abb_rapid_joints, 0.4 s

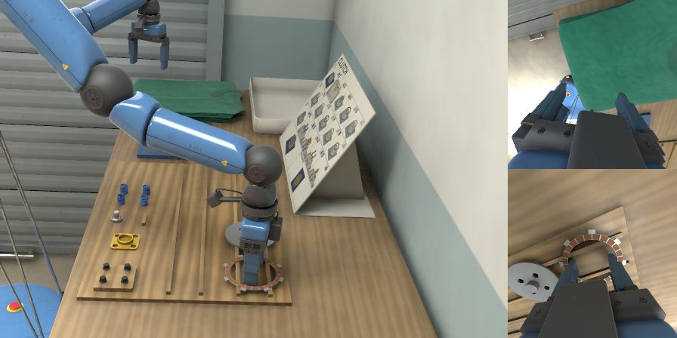R joints 41 39 42 0 -81 -8, 503 -589 30, 0 0 -100, -54 -84 0, 57. L joints 16 24 86 0 -111 30, 553 352 137, 0 0 -100, 72 -70 0, 94. Torso joints 735. Base. Camera 43 -1519 777, 38 80 -46, 91 -40 7
T_ROB_R: MoveAbsJ [41.4,39.0,41.8,-0.1,-80.9,-8.5], vmax, fine, tool0;
T_ROB_R: g_MoveTo 57.5;
T_ROB_L: MoveAbsJ [16.0,24.2,86.3,-0.2,-110.6,29.8], vmax, fine, tool0;
T_ROB_L: g_MoveTo 94.0;
Set_torso [735.4];
Set_base [0.0,0.0,0.0];

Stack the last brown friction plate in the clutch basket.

T_ROB_R: MoveAbsJ [41.4,39.2,41.1,-0.1,-80.3,-8.5], vmax, fine, tool0;
T_ROB_R: g_MoveTo 70.5;
Set_base [0.1,-0.1,0.0];
